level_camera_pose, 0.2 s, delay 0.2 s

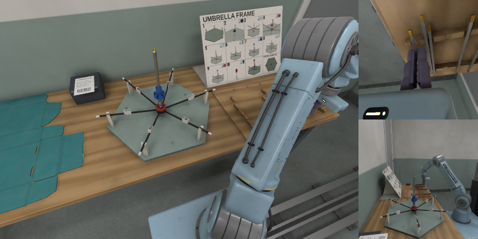R 515 476 480, 0 100 1, -32 -1 95, 3. Base. Camera 1267, 0 75 66, 100 0 0
R629619370500600501468499595003 B500500500

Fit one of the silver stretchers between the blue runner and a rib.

R608611368506600504468499595000
